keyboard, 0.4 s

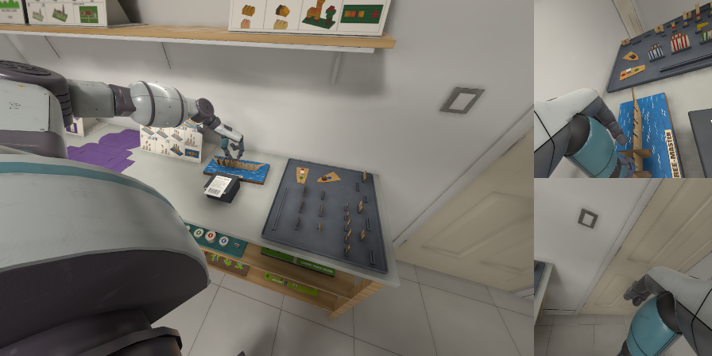R 556 143 93, 0 100 0, 74 0 68, 119, tips 21 -14 152, 30 130 154, 6 130 155. L -164 541 725, -2 100 -2, -98 -3 -17, 11, tips 22 -35 154, 24 -79 155, 9 -54 93. Base. Head 48 44. Camera 640, 0 69 72, 100 0 0

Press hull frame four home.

L> a11 f2 s11 k1 q9 j3 x2 thumb 0 -2 0
